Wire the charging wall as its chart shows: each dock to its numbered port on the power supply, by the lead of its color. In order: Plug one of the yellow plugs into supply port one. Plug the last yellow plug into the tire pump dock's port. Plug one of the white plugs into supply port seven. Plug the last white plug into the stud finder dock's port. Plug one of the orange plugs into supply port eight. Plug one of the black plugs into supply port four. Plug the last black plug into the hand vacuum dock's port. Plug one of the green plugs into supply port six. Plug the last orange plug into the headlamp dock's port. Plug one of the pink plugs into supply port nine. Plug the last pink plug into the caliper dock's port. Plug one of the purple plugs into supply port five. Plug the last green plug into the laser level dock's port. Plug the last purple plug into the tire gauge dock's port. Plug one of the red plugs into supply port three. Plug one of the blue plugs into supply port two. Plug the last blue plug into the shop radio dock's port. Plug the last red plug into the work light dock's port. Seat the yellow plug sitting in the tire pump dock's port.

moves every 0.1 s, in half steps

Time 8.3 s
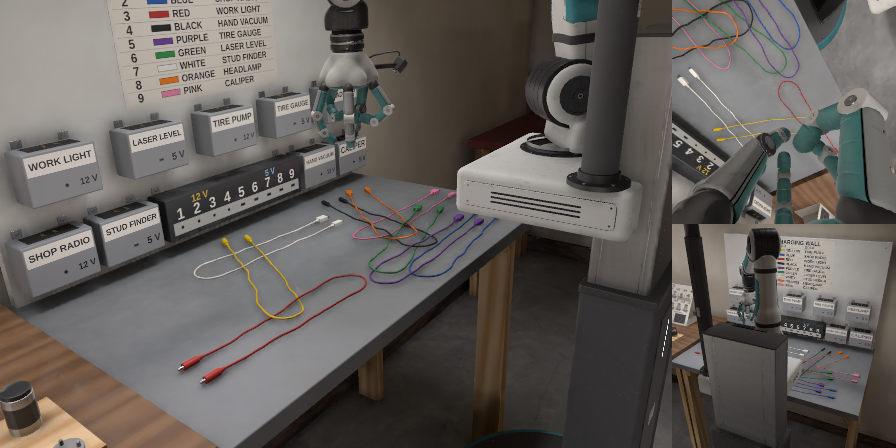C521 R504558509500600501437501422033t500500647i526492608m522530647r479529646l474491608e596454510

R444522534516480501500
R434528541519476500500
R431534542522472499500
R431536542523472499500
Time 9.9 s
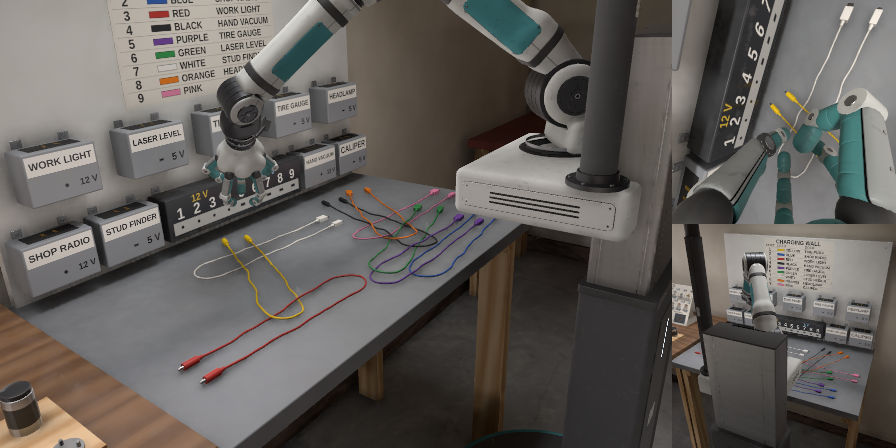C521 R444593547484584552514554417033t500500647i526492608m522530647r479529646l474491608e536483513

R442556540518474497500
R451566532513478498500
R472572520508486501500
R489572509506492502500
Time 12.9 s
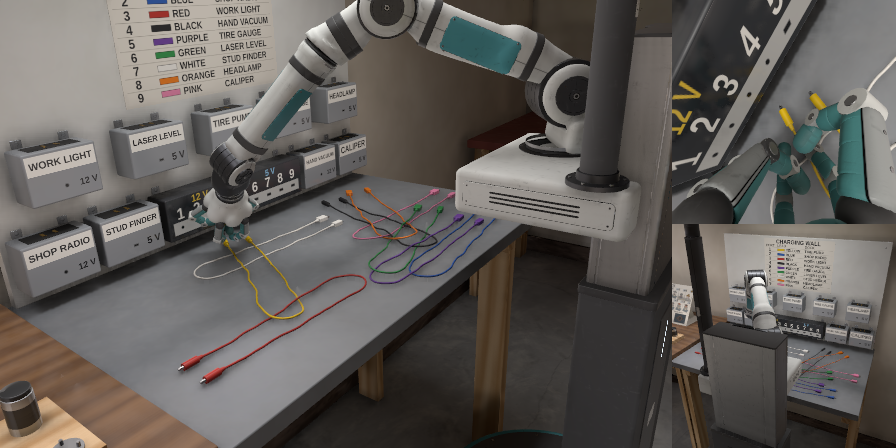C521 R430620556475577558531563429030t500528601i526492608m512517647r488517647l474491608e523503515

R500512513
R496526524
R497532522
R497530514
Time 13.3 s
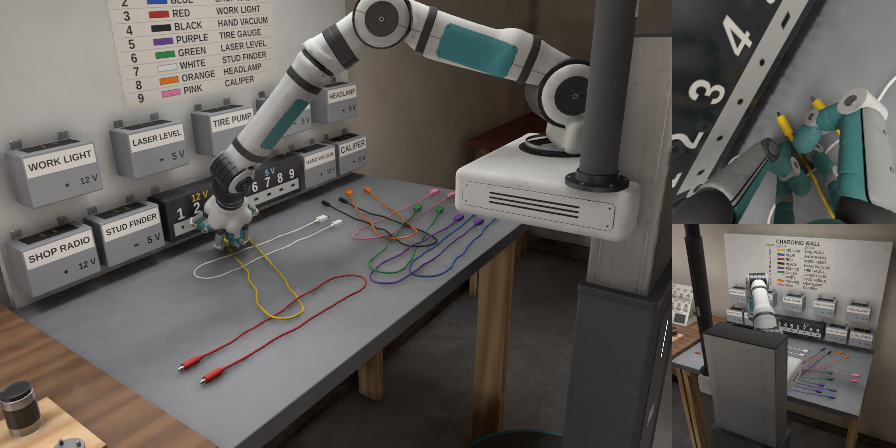C521 R429626560475577558531563429030t500528600i526492608m512517647r488517647l474491608e521508517

R498520512
R497508514
R501506511m501502501r498502501
Rm502504501r497504501
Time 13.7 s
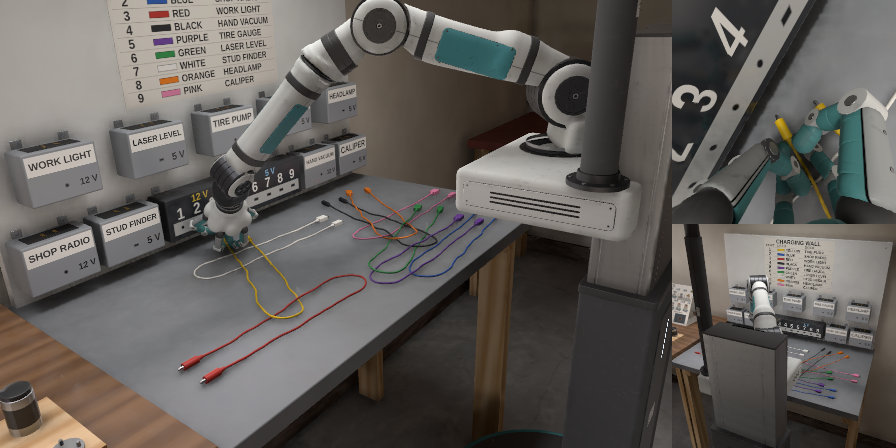C521 R428627561475577558531563429026t500528600i526492608m511514645r489514645l474491608e520511518

Rm504506502r496506502
Rm505508503r495509503
Rm496495500r505496500
Rm494492497r505493498
hold
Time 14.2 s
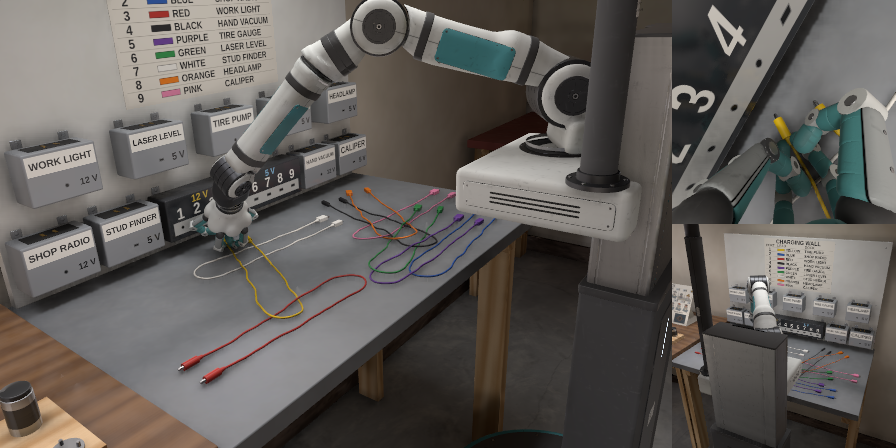C521 R428628562475578558531563429023t500528600i526492608m510512645r490512645l474491608e520511518

Rm496498498r503498499
Rm497501500r503502501
Rm497501501r503502501
Rm497499500r503500500
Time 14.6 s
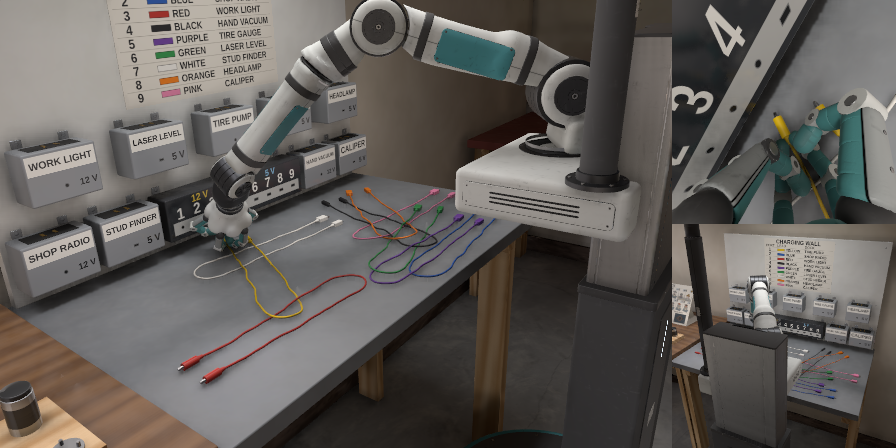C521 R428628562475577558531563429021t500528600i526492608m509510645r490510645l474491608e520511518

Rr503499500
hold
Rm497499500
R502498501
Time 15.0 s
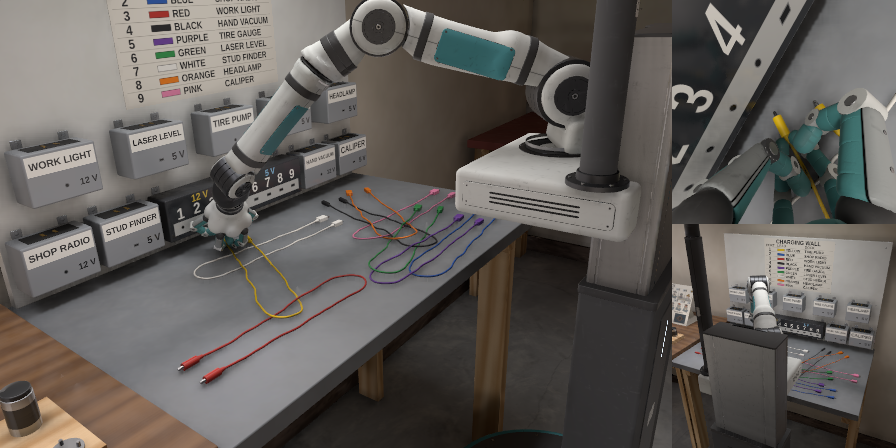C521 R428628562475577558531563429020t500528600i526492608m509509646r491509646l474491608e520511518

hold
hold
R505482497
R508464496499498502500
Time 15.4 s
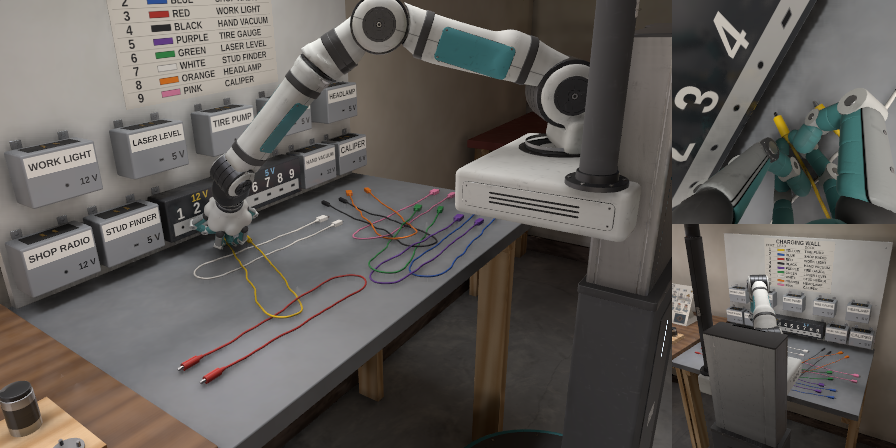C521 R428626561474577558531563429020t500528600i526492608m509509647r490509646l474491608e520510518

R510458495m497499499r503499499
R509464497m496498499r504498499
R505478497m496497499r504497499
Rm496496499
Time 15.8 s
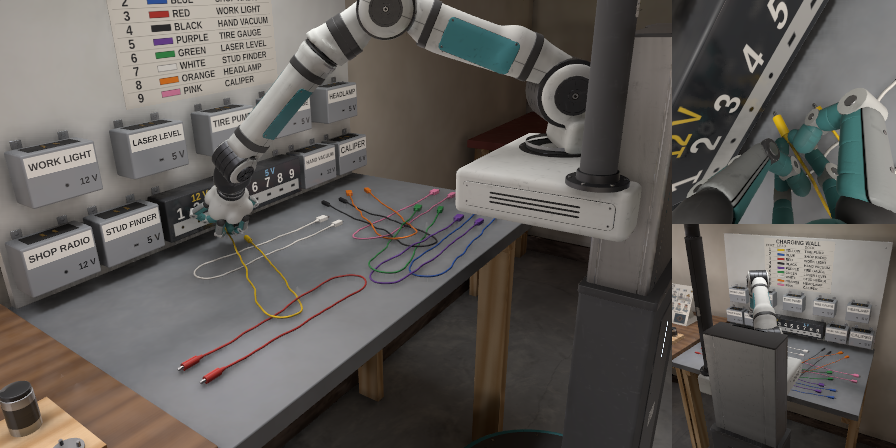C521 R429620561474577558531563429019t500528600i526492608m509508647r490508647l474491608e523504518

Rr504497498
hold
hold
Rm492495495r509494495
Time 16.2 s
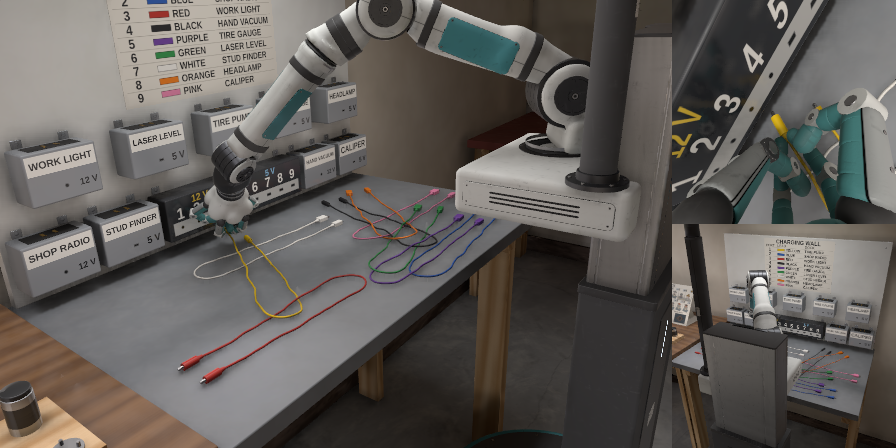C521 R429620561474577558531563429018t500528600i526492608m509506647r490506646l474491608e523504518

Rm490492493r511492492
Rr510493493
Rm490496495r509496495
Rm491499497r508500497
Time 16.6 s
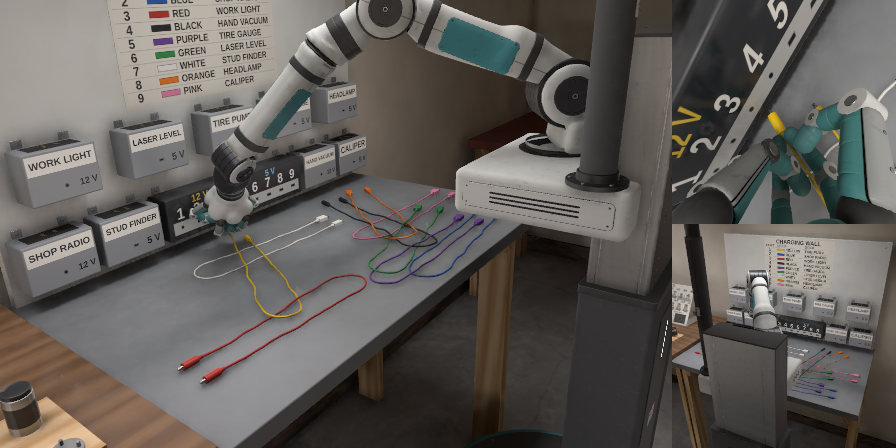C521 R429620561474577558531563429014t500528600i526492608m508501645r491502644l474491608e523504518

Rm492500497
hold
hold
hold
Rm489494493r512493492
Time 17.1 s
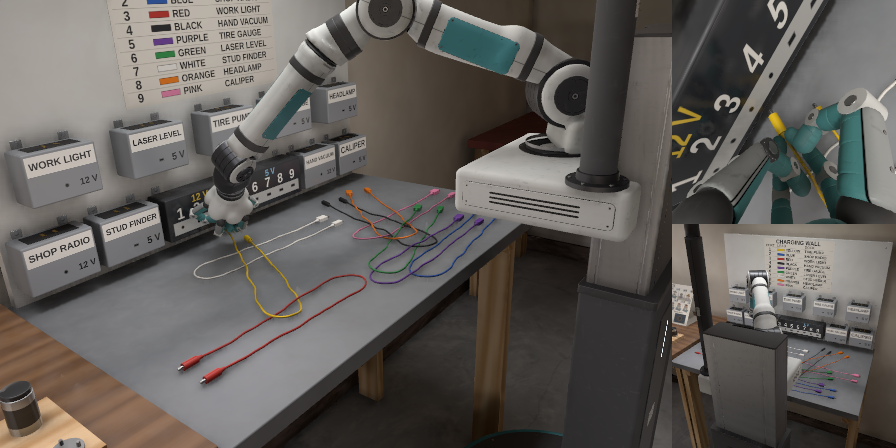C521 R429620561474577558531563429015t500528600i526492608m508502645r491503644l474491608e523504518

Rm488493492
hold
Rm489497495r511497495
Rm489499496r510499496
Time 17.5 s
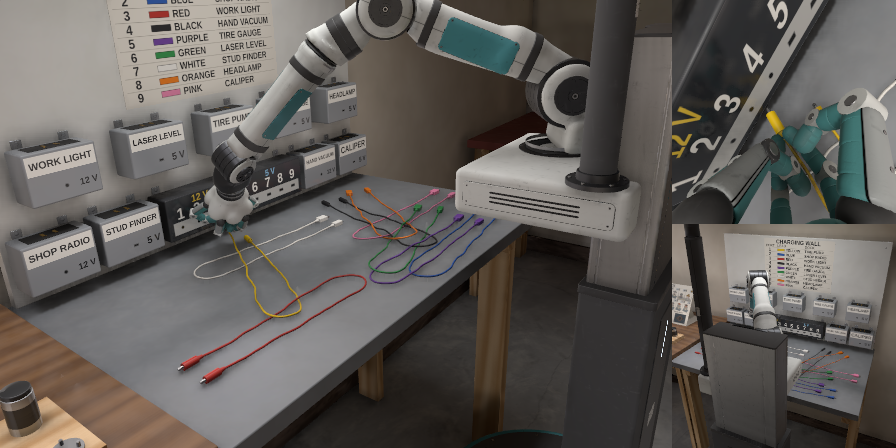C521 R429620561474577558531563429014t500528600i526492608m508499643r492499642l474491608e523504518

hold
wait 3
Rm488496493r513495492
hold
hold
